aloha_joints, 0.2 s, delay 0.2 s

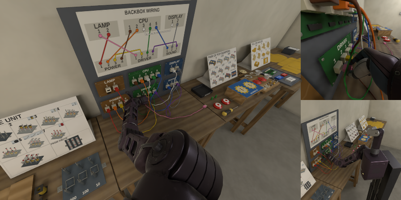R joints 37 14 67 55 -70 -36 105, 429 -644 970, 51 -47 -72, -62 -78 8, 6, tips 9 27 105, 13 54 106, 6 38 52, -8 36 47, -19 35 43. Torso joints 852. Base. Head -65 43. Camera 84 -77 1579, 31 -66 -68, -90 -43 0
[0.650, 0.238, 1.173, 0.961, -1.226, -0.627, 1.826, 0.08, 0.009, 0.027, 0.105, 0.013, 0.054, 0.106, 0.006, 0.038, 0.052, -0.008, 0.036, 0.047, -0.019, 0.035, 0.043, 0.852, 0.000, 0.000, 0.000, -1.131, 0.752]

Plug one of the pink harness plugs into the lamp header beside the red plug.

[0.650, 0.232, 1.181, 0.970, -1.195, -0.612, 1.812, 0.00, 0.014, 0.048, 0.098, 0.016, 0.031, 0.097, 0.006, 0.038, 0.052, -0.009, 0.036, 0.047, -0.018, 0.035, 0.044, 0.852, 0.000, 0.000, 0.000, -1.130, 0.752]
